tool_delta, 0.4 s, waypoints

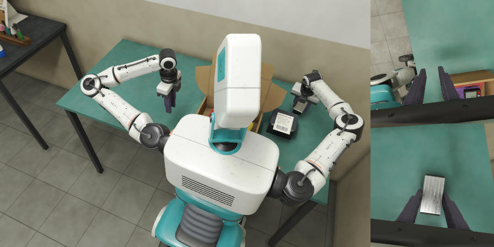R 605 981 916, 21 94 27, 79 0 -61, 48. L -60 840 778, 0 100 0, 41 0 91, 30. Base. Camera 1018, 0 77 63, 100 -1 0

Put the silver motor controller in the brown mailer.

R510516437500500500494 L500499500 B500500500
